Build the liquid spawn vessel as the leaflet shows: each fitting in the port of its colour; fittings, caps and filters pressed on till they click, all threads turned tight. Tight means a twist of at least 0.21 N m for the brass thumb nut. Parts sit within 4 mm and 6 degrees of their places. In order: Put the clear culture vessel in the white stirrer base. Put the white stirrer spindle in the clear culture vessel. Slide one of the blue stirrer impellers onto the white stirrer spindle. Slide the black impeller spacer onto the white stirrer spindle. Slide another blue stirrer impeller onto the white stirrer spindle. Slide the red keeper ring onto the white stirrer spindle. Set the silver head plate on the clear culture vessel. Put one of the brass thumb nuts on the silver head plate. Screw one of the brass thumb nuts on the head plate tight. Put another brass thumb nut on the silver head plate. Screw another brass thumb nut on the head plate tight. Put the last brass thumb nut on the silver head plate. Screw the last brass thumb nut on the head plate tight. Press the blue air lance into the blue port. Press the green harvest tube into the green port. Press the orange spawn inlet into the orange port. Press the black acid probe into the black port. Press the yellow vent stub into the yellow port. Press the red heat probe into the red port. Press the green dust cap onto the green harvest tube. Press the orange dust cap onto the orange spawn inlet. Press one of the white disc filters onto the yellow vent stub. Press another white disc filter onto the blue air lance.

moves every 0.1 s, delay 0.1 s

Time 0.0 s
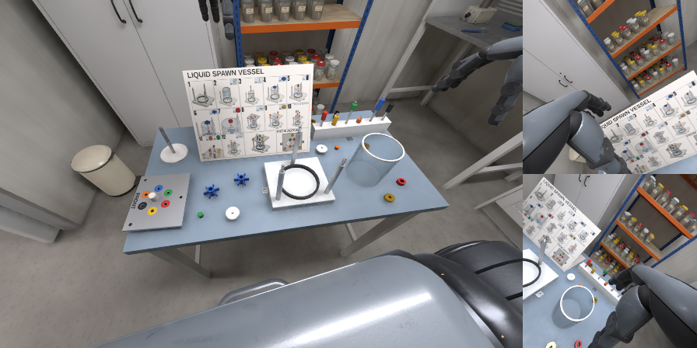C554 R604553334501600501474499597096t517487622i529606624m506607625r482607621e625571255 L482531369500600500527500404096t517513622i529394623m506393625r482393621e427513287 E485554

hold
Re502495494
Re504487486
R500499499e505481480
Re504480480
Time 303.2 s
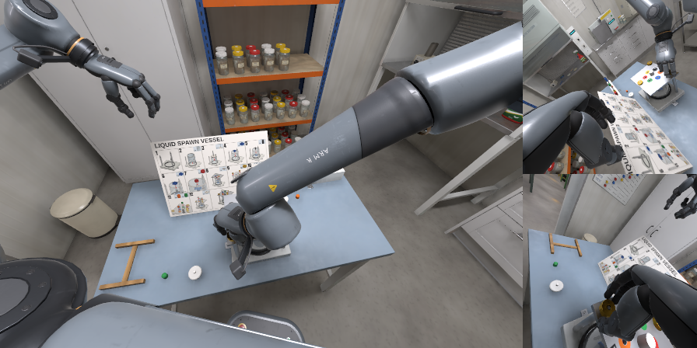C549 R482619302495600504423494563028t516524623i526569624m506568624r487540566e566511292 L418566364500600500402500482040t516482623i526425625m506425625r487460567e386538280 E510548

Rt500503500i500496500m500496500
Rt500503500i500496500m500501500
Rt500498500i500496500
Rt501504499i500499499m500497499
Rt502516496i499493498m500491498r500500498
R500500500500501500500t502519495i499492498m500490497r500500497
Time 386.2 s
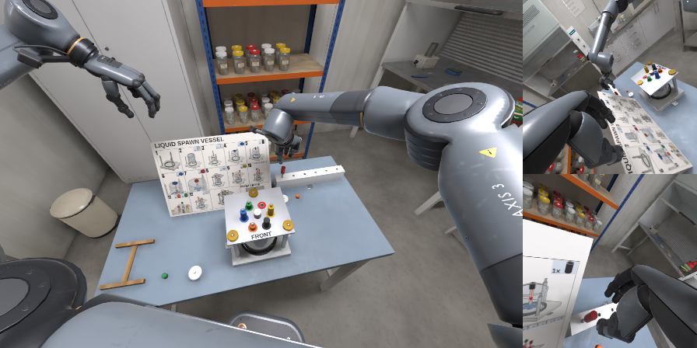C549 R524624383500600499556500583038t517519623i526574624m506574625r487540567e565539302 L418566364500600500402500482040t516482623i526425625m506425625r487460567e386538280 E510548

R500506500
R500503500
hold
R500500500
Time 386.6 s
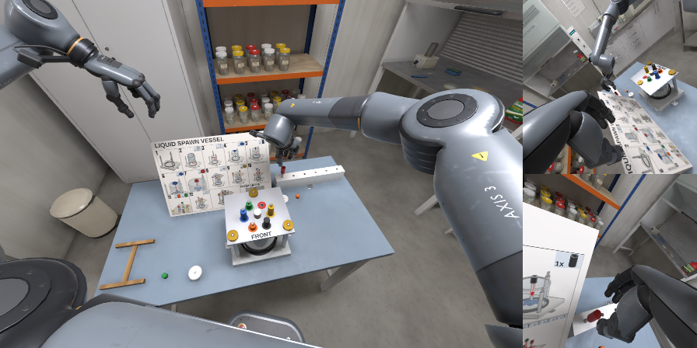C549 R524626383500600500556500583038t517519623i526574624m506574625r487540567e564540302 L418566364500600500402500482040t516482623i526425625m506425625r487460567e386538280 E510548

hold
R500501500t500502501i500498501m500497500
R500505500t500504501i500496501m500495500
R499511500t500505500i500495500m500495500
R499516500t500506500i499493500m500494500
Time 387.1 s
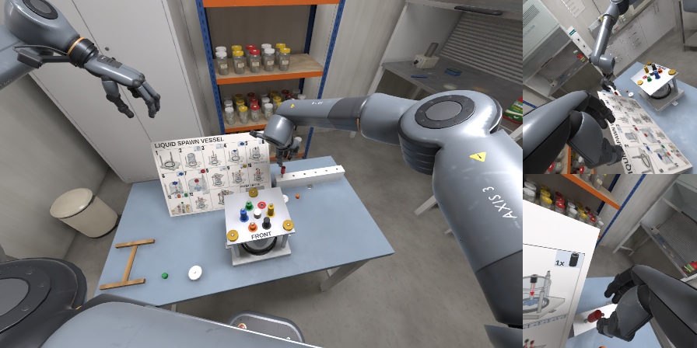C549 R524628383500600500556500583031t517523624i526571625m506569625r487540567e564541302 L418566364500600500402500482040t516482623i526425625m506425625r487460567e386538280 E510548

R500519500t500505500i499493500m500494500
R500517500t500504500i499494500m500494500
R500513500t500504500i499493500m500494500
R500507500t500505500i499493500m500494500
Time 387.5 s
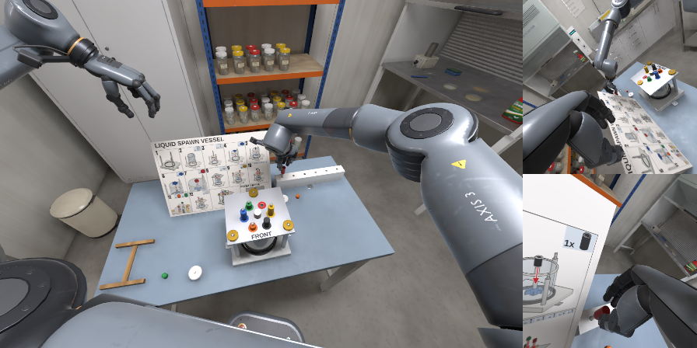C549 R524635383500600500556500583019t517528624i525563625m506563625r487540567e562546303 L418566364500600500402500482040t516482623i526425625m506425625r487460567e386538280 E510548

Rt500505500i499493500m500494500
Rt500503500i499493500m500494500
Ri500496499m500498499
Rt501516495i499493497m500493496r500500499
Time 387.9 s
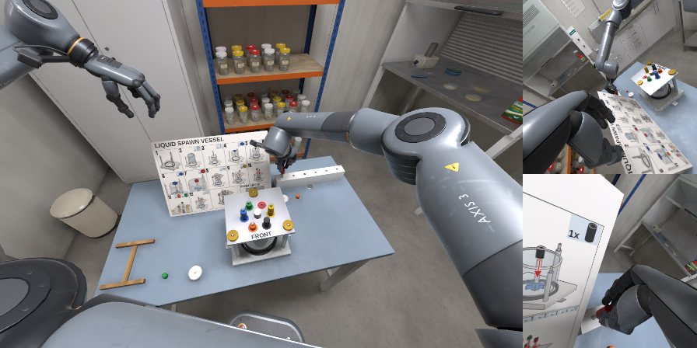C549 R524636383500600500556500583011t517530624i524556626m506558626r487540567e562546303 L418566364500600500402500482040t516482623i526425625m506425625r487460567e386538280 E510548

Rt503529488i499488494m500488493r500500497
Rt504533486i499486493m500486492
Rt503525490i499488495m500488494r500500497
Rm500487494r500500497
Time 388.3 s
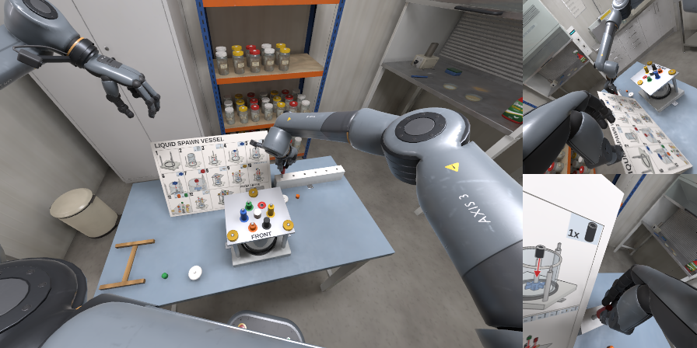C549 R524636383500600500556500583007t517533623i524556624m506558625r487540564e562546303 L418566364500600500402500482040t516482623i526425625m506425625r487460567e386538280 E510548

R500498499r500500497
R500490500r500500497
R500479500
R500469500r500501497
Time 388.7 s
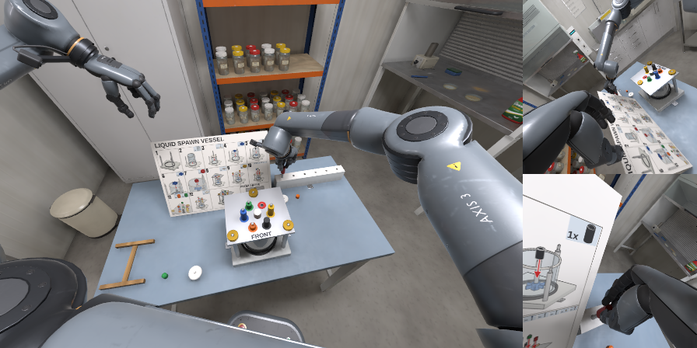C549 R524633383500600500556500583007t517533623i524556625m506558625r487541560e563544302 L418566364500600500402500482040t516482623i526425625m506425625r487460567e386538280 E510548

R500463499500499500500
R499459496
R497458491m500487493r500501499
R492456480e507466491
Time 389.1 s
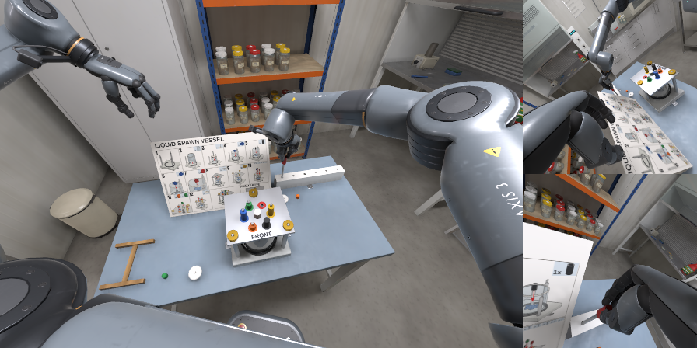C549 R524617382500600500555500583007t517533623i524556625m506558625r487542558e567533300 L418566364500600500402500482040t516482623i526425625m506425625r487460567e386538280 E510548

R487456469t503527489i499486494m500485492r500501499
R484457461t503529488i499485494m500484492
R482460457t504532486i499483493m500483491
R481462455t504533484i499482492m500482490
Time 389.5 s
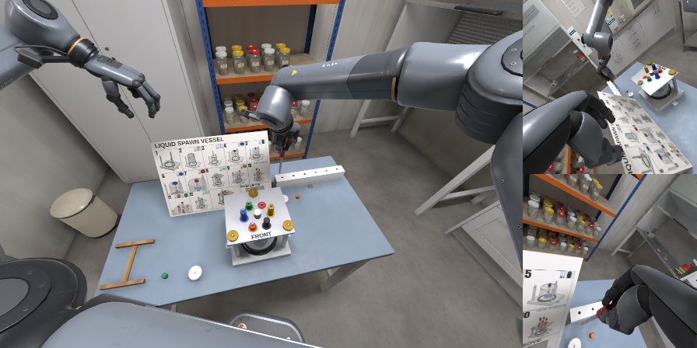C549 R518598368500600501555499583007t517533623i524556625m506558625r486543557e570517294 L418567364500600500402500482040t516482623i526425625m506425625r487460567e386538280 E510548

R481465453499501499500
R480468451
R479473450
R478481449
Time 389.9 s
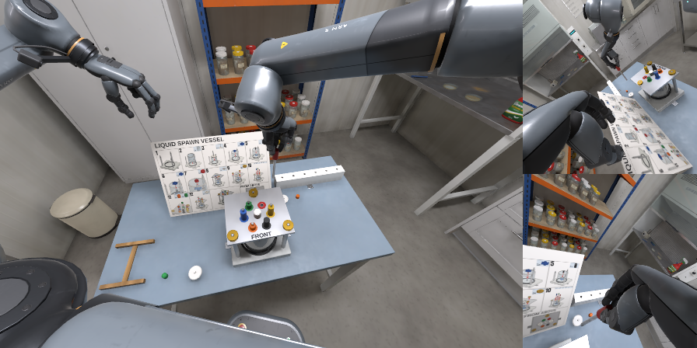C549 R508582344500600501556499583007t517534623i524556625m506558625r486543557e570506287 L418567364500600500402500482040t516482623i526425625m506425625r487460567e386538280 E510548

R480492452e490485491
R486507466e489493497
R492519481e491502503
R497521493t504530487i499484493m500483491e494506506
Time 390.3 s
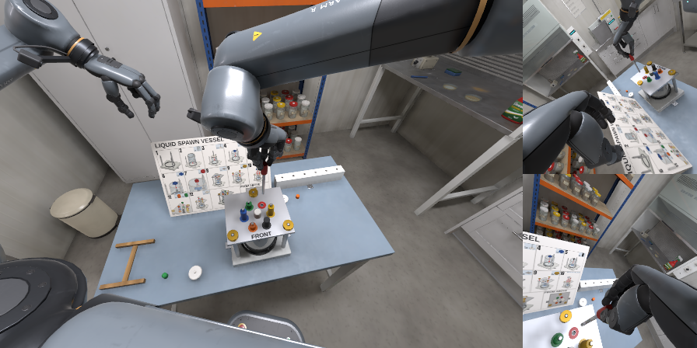C549 R502582329500600501556499583007t517534623i524556625m506558625r486543557e567502286 L418566364500600500402500482040t516482623i526425625m506425625r487460567e386538281 E510548

R500516499t503523491i499488495m500486493e496505505
R500510500
R500506499
hold
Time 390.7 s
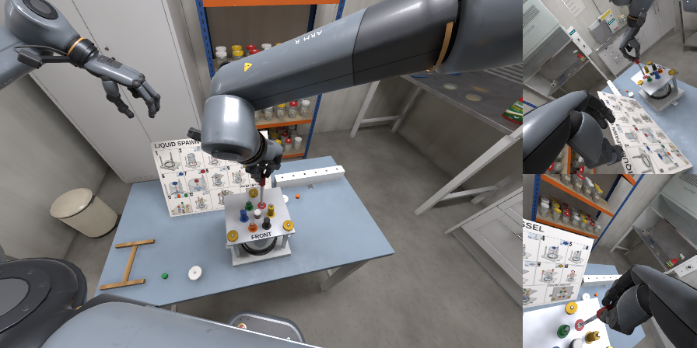C549 R501589328500600500556500583007t517533623i524556625m506558625r486543557e565504287 L418567364500600500402500482040t516482623i526425625m506425625r487460567e386538280 E510548

hold
hold
R500502500501500500500
R500503500502500499500
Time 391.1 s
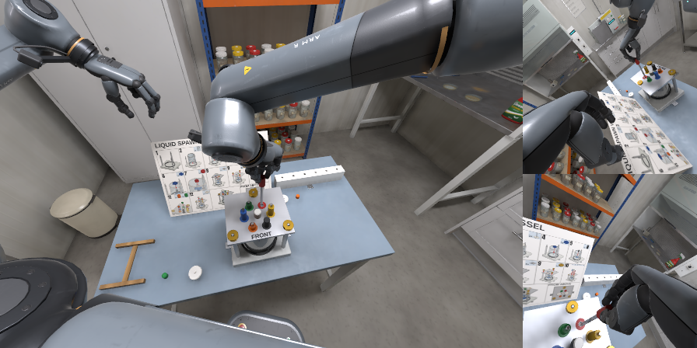C549 R501589328500600500556500583007t517533623i524556625m506558625r486543557e565504287 L418567364500600500402500482040t516482623i526425625m506425625r487460567e386538280 E510548

R500506499
R500509499
R500511500
R501509500
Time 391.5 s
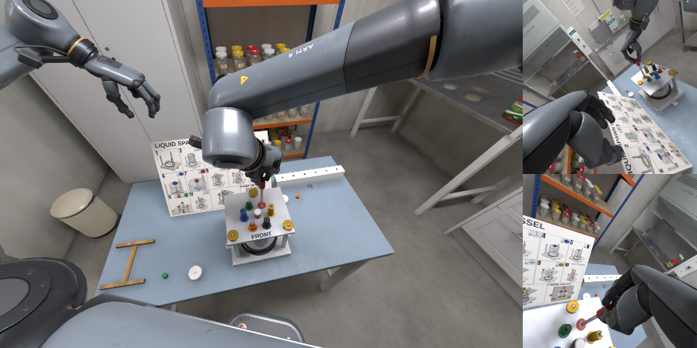C549 R501592328501600502556498583007t517533623i524556625m506558625r486543557e563505289 L418567364500600500402500482040t516482623i526425625m506425625r487460567e386538280 E510548

R501505500
hold
hold
hold
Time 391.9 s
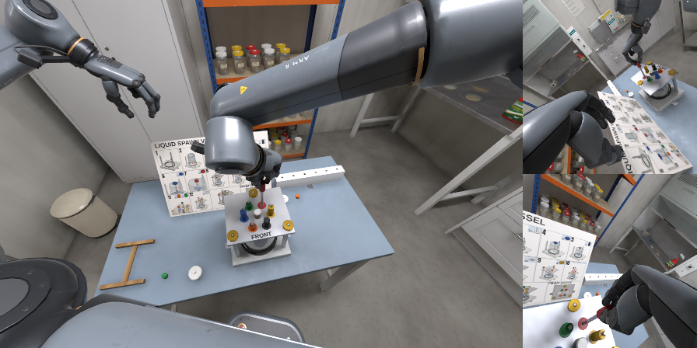C549 R501594328501600502556498583007t517533623i524556625m506558625r486543557e563506289 L418567364500600500402500482040t516482623i526425625m506425625r487460567e386538280 E510548

R500509500
R500519500
R500527500
R500530500
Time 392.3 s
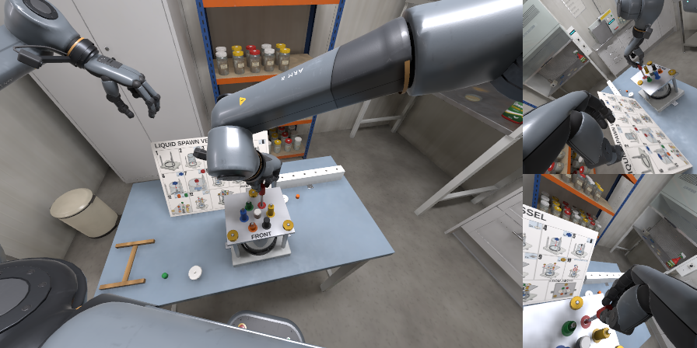C549 R501602328501600502556498583007t517533623i524556625m506558625r486543557e561509291 L418567364500600500402500482040t516482623i526425625m506425625r487460567e386538280 E510548

R500530499501500500500
R500528499
R500521499
R501514499
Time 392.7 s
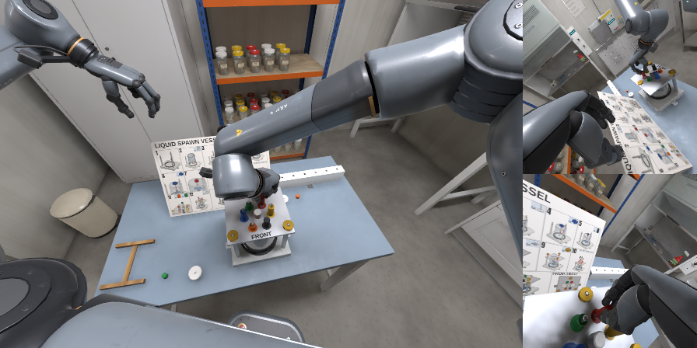C549 R501614328501600503556497583007t517533623i524556625m506558625r486543557e557515295 L418567364500600500402500482040t516482623i526425625m506425625r487460567e386538280 E510548

R501511500
R501512499t502525490i499487494
R501516499t503529488i499486494m500484492
R501519499t504532486i499484493
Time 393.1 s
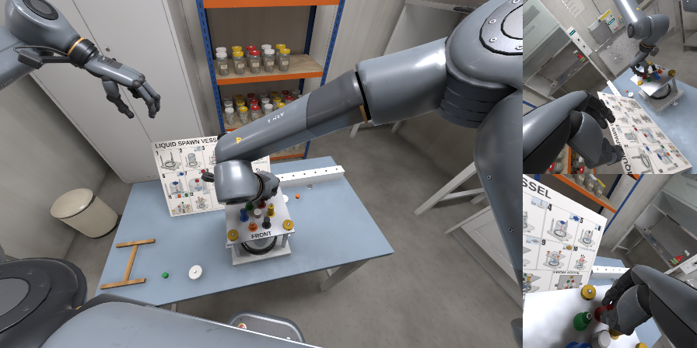C549 R501615329501600504556496583007t517533623i524555624m506558624r486543557e556517297 L418566364500600500402500482040t516482623i526425625m506425625r487460567e386538281 E510548

R501519499t505533484i499483492m500483491
Rm500483492
hold
hold
R501511499
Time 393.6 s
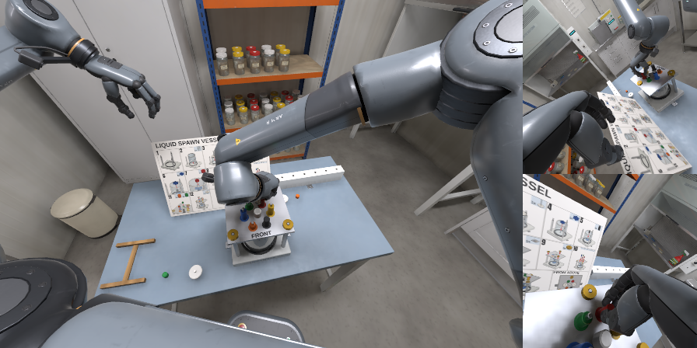C549 R501616330501600504556496583006t517534622i524555624m506559624r486543557e556517297 L418566364500600500402500482040t516482623i526425625m506425625r487460567e386538281 E510548

R501505499
R501501500
R501498499
R501497499
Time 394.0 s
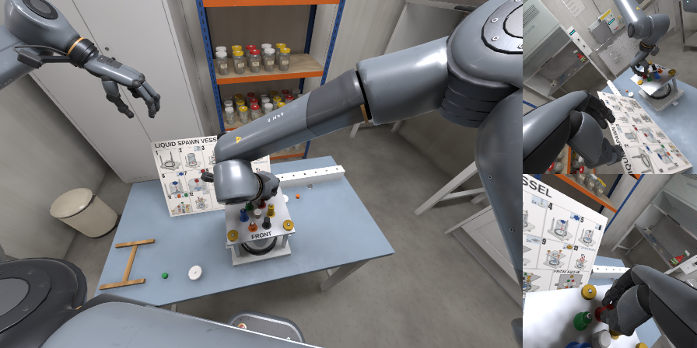C549 R501615328501600503556497583006t517534622i524555624m506559624r486543557e557516295 L418566364500600500402500482040t516482623i526425625m506425625r487460567e386538280 E510548

Rt504530487i499484493m500484492
Rt504531486m500483492
Rt504533485i499483492m500483491
Rt503526490i499487495m500487494
R501499499500499500500t501509497i500495498m500495498
R501500499500498500500t500499500i500501500m500501500
Rt500499500i500501500m500501500
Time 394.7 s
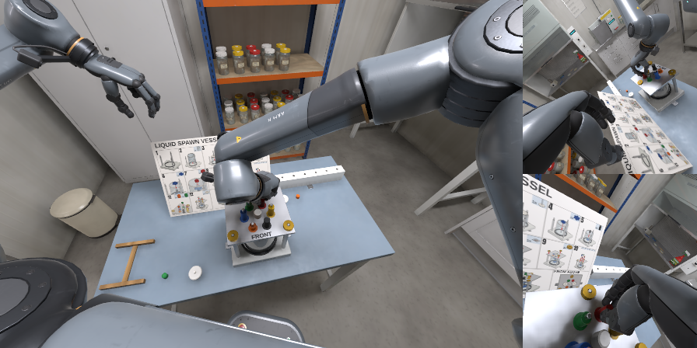C549 R501615328501600503555497584008t517533623i524556625m506559625r486543557e557516295 L418567364500600500402500482040t516482623i526425625m506425625r487460567e386538280 E510548

Rt500499500i500501500m500502500
Rt500498500i500502500m500502500
R501499500t500495500i501507500m500505500r500499502
R501490500t499488500i501515499m500512499r500499505
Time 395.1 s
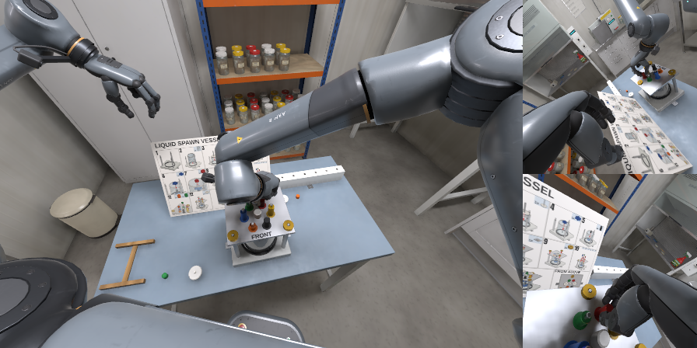C549 R501615328501600503554497584015t517529623i525560625m506563625r486542557e558516295 L418567364500600500402500482040t516482623i526425625m506425625r487460567e386538280 E510548

R502479500t500488500i502517499m500513499r500499505
R508467500498501501500t500492500i501511500m500509500r500499506
R518459500497502501500i500504501r500499505e528477483
R536464500498503501500r500499504
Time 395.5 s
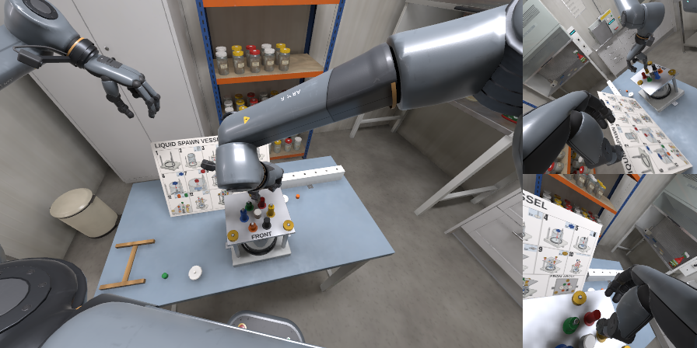C549 R505601328500600501555499583040t517518623i526576625m506575624r487541564e566508290 L418567364500600500402500482040t516482623i526425625m506425625r487460567e386538280 E510548

R551474499i500499500
R560484499500501500500
R563492499500502500500
R563498499
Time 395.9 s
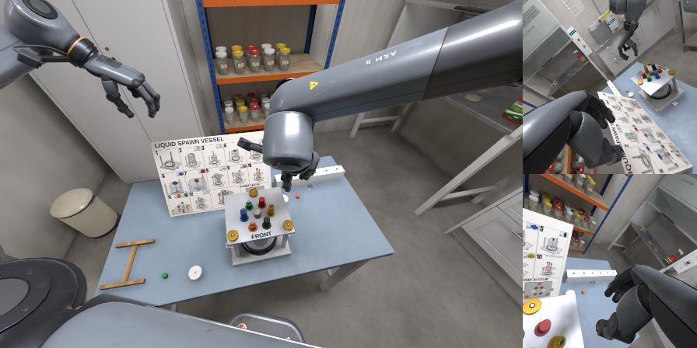C549 R530593328499600501558500582040t517518623i526575625m506575624r487540566e588504278 L418566364500600500402500482040t516482623i526425625m506425625r487460567e386538280 E510548

R562502499499501499500e545504465
R561505499499501499500e541507463
R561506499500502499500e539512462
R562508499e537516460
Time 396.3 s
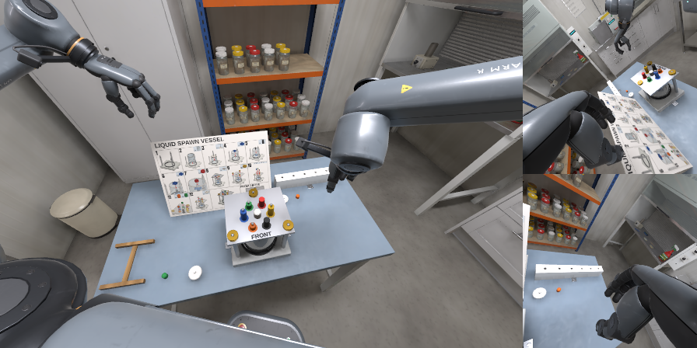C549 R557595328500600500559500581040t517518623i526575625m506575624r487540566e608508262 L418567364500600500402500482040t516482623i526425625m506425625r487460567e386538280 E510548

R562510499500501500500e532518458
R562511500500502500500
R561512500
R560513499
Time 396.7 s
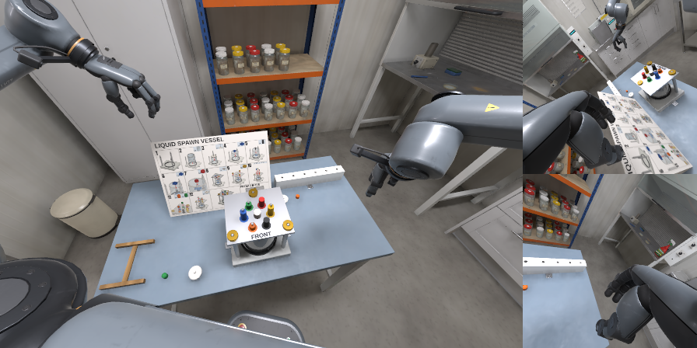C549 R588601328500600500561500579040t517518623i526575625m506575624r487540566e621517244 L418567364500600500402500482040t516482623i526425625m506425625r487460567e386538280 E510548

R560515499500502500500
R560516499
R560517500
R555517500501501499500
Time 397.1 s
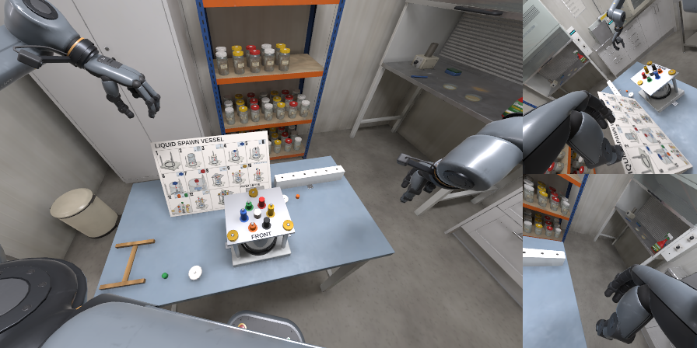C549 R611607327499600500562501578040t517518623i526575625m506575624r487540566e625525231 L418567364500600500402500482040t516482623i526425625m506425625r487460567e386538280 E510548

R549516499501502499500
R536514499
R523511500500501500500
R510506500500501500500
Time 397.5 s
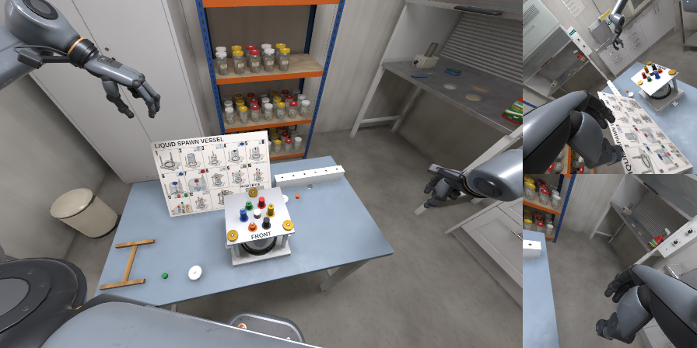C549 R628614327500600500564500577040t517518623i526575625m506575624r487540566e626528229 L418567364500600500402500482040t516482623i526425625m506425625r487460567e386538280 E510548

R502502500
hold
hold
B500500501
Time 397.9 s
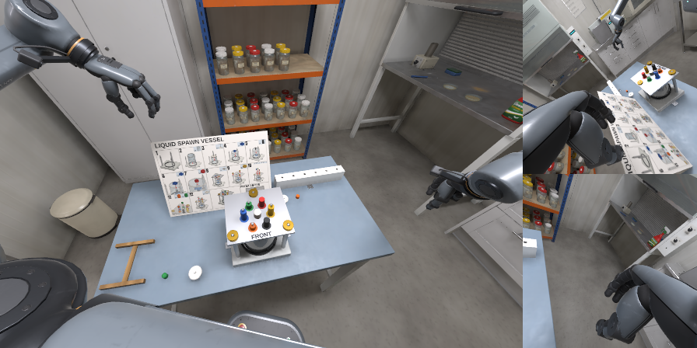C549 R628614327500600500564500577040t517518623i526575625m506575624r487540566e626528229 L418567364500600500402500482040t516482623i526425625m506425625r487460567e386538280 E510548

B500500509
B500500524
R499499501 L498500500 B499500543
B499500558
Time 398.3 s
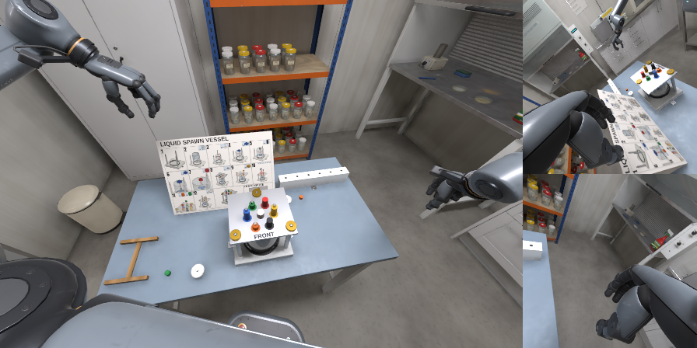C549 R628614327500600500564500577040t517518623i526575625m506575624r487540566e625528229 L418566364499600500402499482040t516482623i526425625m506425625r487460567e385538280 E510548

R497498501 L496501499 B499500566
R497499501 B499500568
L500500499 B499500565
B499500558
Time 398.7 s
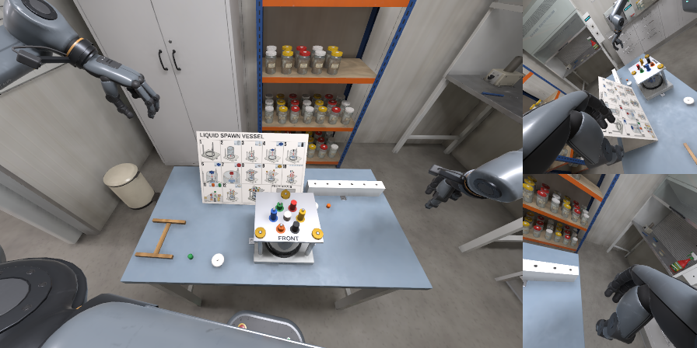C549 R628614328500600500564500577040t517518623i526575625m506575624r487540566e627527229 L418567364500600500402500482040t516482623i526425625m506425625r487460567e386538280 E510548

B500500546
R502500499 B500500531
R502500499 B500500515
R502501498 L503500501
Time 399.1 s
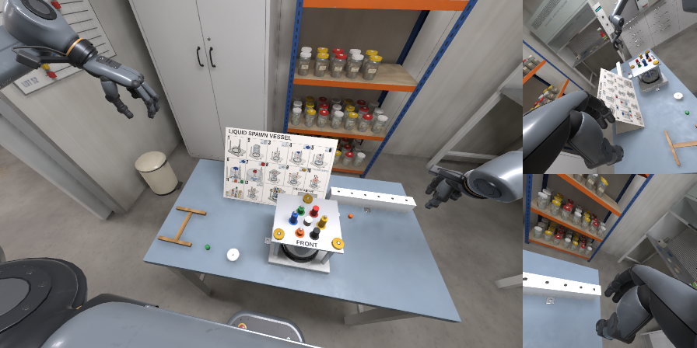C549 R628614327500600500564500577040t517518623i526575625m506575624r487540566e627528229 L418567364500600500402500482040t516482623i526425625m506425625r487460567e386538280 E510548

hold
hold
hold
L499500500
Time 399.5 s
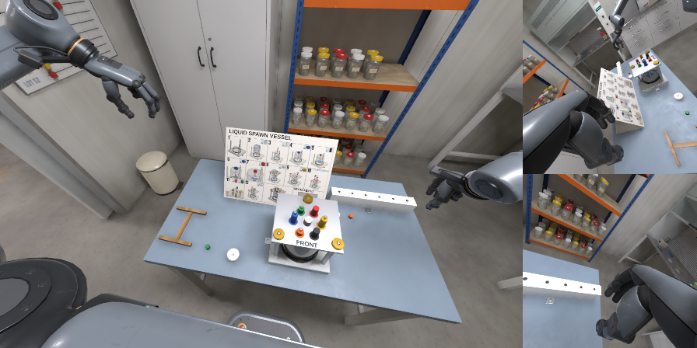C549 R628614327500600500564500577040t517518623i526575625m506575624r487540566e626528229 L418567364500600500402500482040t516482623i526425625m506425625r487460567e385538280 E510548

hold
hold
hold
L503503492500501500500
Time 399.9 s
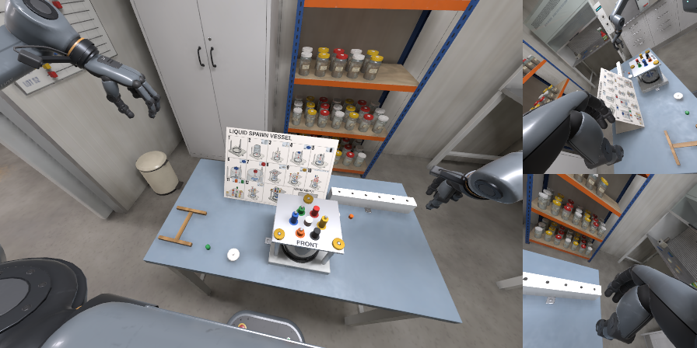C549 R628614327500600500564500577040t517518623i526575625m506575624r487540566e626528229 L418567364500600500402500482040t516482623i526425625m506425625r487460567e386538280 E510548

L504508482500503500500
L506517472500504500500
L509525465500504500500
L512532460500504500500
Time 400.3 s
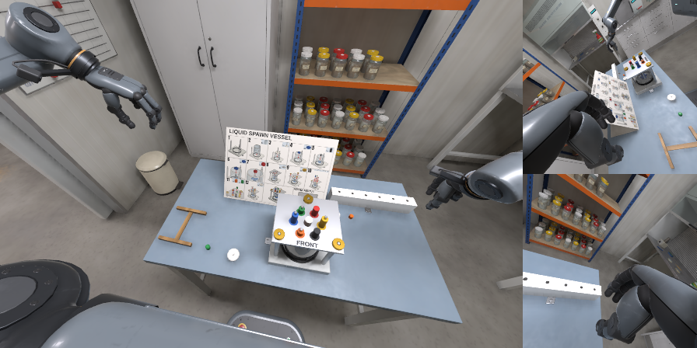C549 R628614327500600500564500577040t517518623i526575625m506575624r487540566e626528229 L421574353499600500401499487040t516482623i526425625m506425625r487460567e383533269 E510548

L514537459500504499500
L515540461500505499500
L515542463500505500500
R500500500 L517543465500504500500
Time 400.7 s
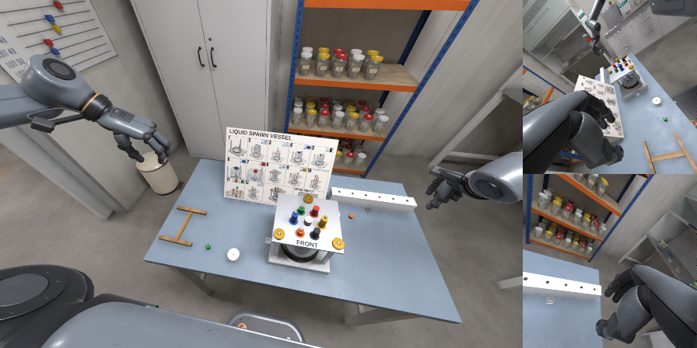C549 R628614327500600500564500577040t517518623i526575625m506575624r487540566e626528229 L428591336499600501400499494040t516482623i526425625m506425625r487460567e383525257 E510548

L518544467500504499500
L518545469500505499500
L518546471500505500500
L519547473500505500500
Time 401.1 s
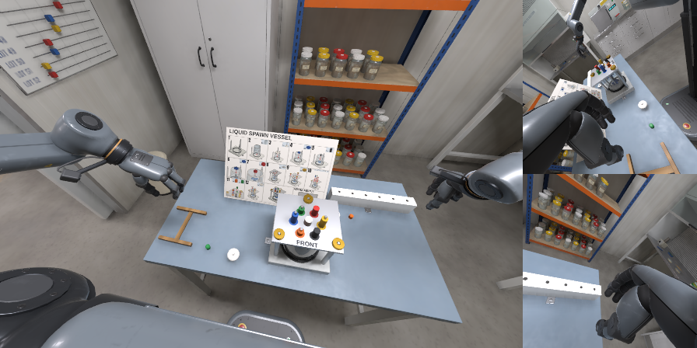C549 R628614327500600500564500577040t517518623i526575625m506575624r487540566e626528229 L436611322500600501400500501040t516482623i526425625m506425625r487460567e383524255 E510548

L520549476499505500500
L521550480500505500500
L522550482500505500500
L521548486500504500500
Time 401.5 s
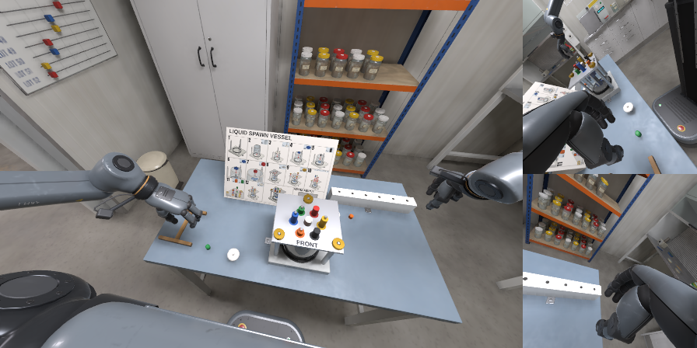C549 R628614327500600500564500577040t517518623i526575625m506575624r487540566e626528229 L445633313500600500400500509040t516482623i526425625m506425625r487460567e380534262 E510548

L519544491500504500500
L516535494500504500500e501528520
L512525497501503500500e502521514
L508517500501502500500e502514510
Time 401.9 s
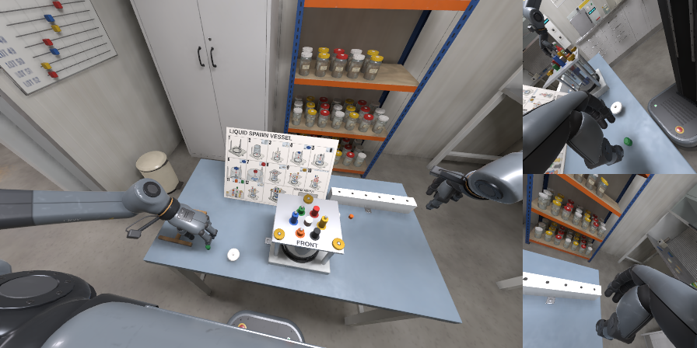C549 R628614327500600500564500577040t517518623i526575625m506575624r487540566e626528229 L452649310500600500401500514040t516482623i526425625m506425625r487460567e380547270 E510548

L505512499500502500500e501511506
L502507500e501509503
L501505500e501506502
Le501502502
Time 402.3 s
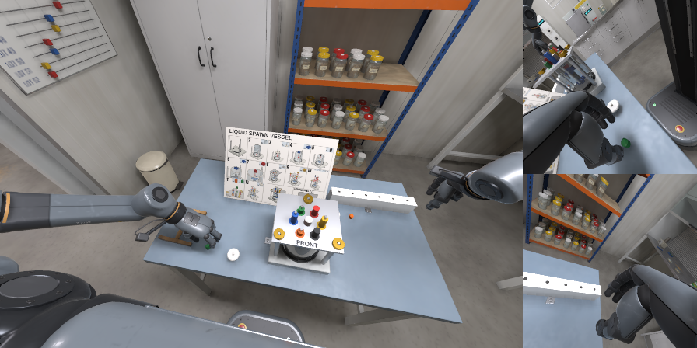C549 R628614327500600500564500577040t517518623i526575625m506575624r487540566e626528229 L454653310500600500401500516040t517482623i526425625m506425625r487460567e381551272 E510548

L500501500
hold
hold
L498505499t500497500i500503500m500503500
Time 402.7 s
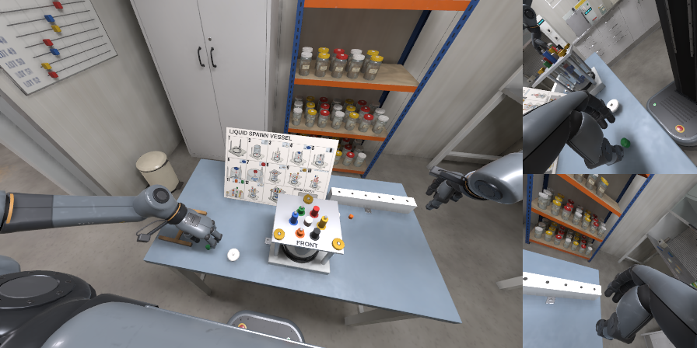C549 R628614327500600500564500577040t517518623i526575625m506575624r487540566e626528229 L454654310500600500401500516040t517482623i526425625m506425625r487460567e381551273 E510548

L496512498t500495500i500505500m500506500
L497518499i500505500
L499521500t500496500i500505500m500506500
L500519500t500496500i500505500m500506500
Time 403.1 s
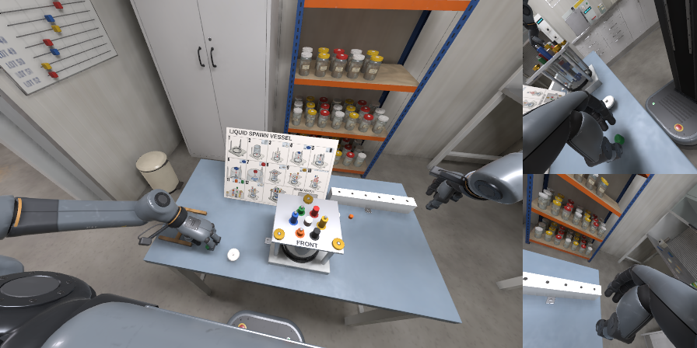C549 R628614327500600500564500577040t517518623i526575625m506575624r487540566e626528229 L453661310500600500401500516029t517477623i526431625m506432625r487460567e381556274 E510548

L500514500i500505500m500506500
R500500500 L500508499t500496500i500505500m500506500
Lt500496500i500505500m500506500
Lt500496500i499505500m500506500
